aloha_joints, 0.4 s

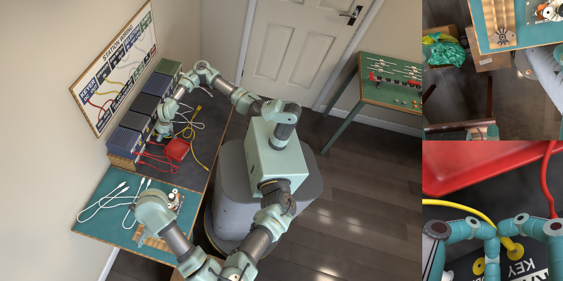R joints 94 53 -108 107 101 -86 74, 515 -311 22, 19 -7 -98, 97 15 18, 2, tips 0 -5 133, 11 8 133, -8 4 131. L joints 121 49 -93 97 -118 136 -89, 458 281 310, 0 0 -100, 0 -100 0, 142, tips 0 82 147, 71 -41 147, -71 -41 147. Torso joints 260. Base. Camera 352 508 1190, -8 -55 -83, -100 6 5
[2.104, 0.847, -1.622, 1.697, -2.059, 2.374, -1.560, 1.00, 0.000, 0.082, 0.147, 0.071, -0.041, 0.147, -0.071, -0.041, 0.147, 1.633, 0.926, -1.882, 1.860, 1.755, -1.496, 1.284, 0.01, 0.000, -0.005, 0.133, 0.011, 0.008, 0.133, -0.008, 0.004, 0.131, 0.260, 0.000, 0.000, 0.000]

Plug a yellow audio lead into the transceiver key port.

[2.104, 0.846, -1.622, 1.695, -2.059, 2.374, -1.561, 1.00, 0.000, 0.082, 0.147, 0.071, -0.041, 0.147, -0.071, -0.041, 0.147, 1.612, 0.951, -1.889, 1.978, 1.524, -1.491, 1.437, 0.00, 0.000, 0.000, 0.130, 0.005, 0.003, 0.128, -0.004, 0.002, 0.128, 0.260, 0.000, 0.000, 0.000]
